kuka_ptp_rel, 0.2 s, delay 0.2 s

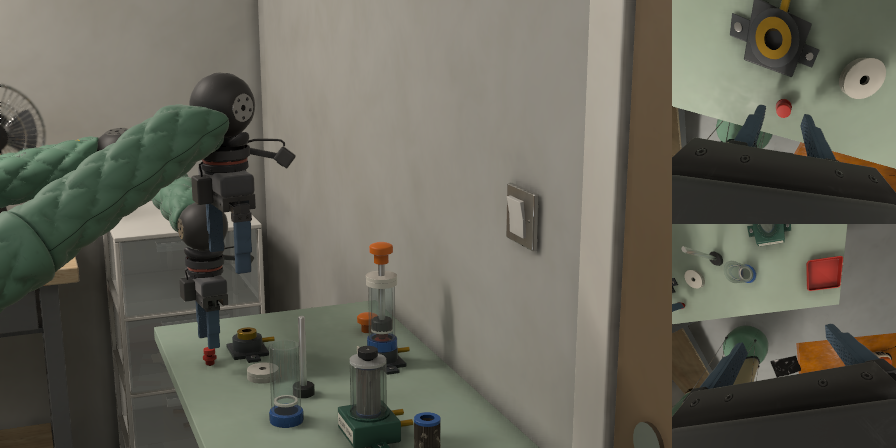R joints 159 81 -132 107 -74 112 -155, 576 -618 321, 0 0 -100, 0 -100 0, 110. L joints 98 7 -96 98 -83 84 -90, 648 -235 55, 0 0 -100, 0 -100 0, 50. Torso joints 546. Camera 156 -1962 724, 39 89 -25, 91 -40 -2

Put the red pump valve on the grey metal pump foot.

L: PTP_REL {A1 -0.76, A2 -0.03, A3 -0.61, A4 0.07, A5 -0.85, A6 -0.59, A7 0.12}
